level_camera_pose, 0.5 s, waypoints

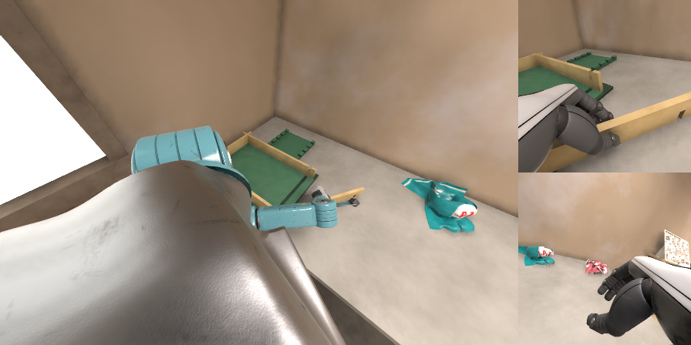R 505 452 -174, 22 83 51, 89 -39 25, 34, tips 15 22 124, 21 71 125, 4 71 125. L 265 587 382, 53 83 18, 32 0 -95, 6, tips 16 -33 125, 26 -53 126, 5 -55 124. Base. Head 69 48. Camera 607, 0 74 67, 100 0 0
R626613207522583551589461525034t500500500i500500500m500500500 L566647345553583518532500405006t500500500i500500500m500500500 B500500500 E500500

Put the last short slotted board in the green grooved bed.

L567635345553583518532500405000t502470488i493518492m500506497
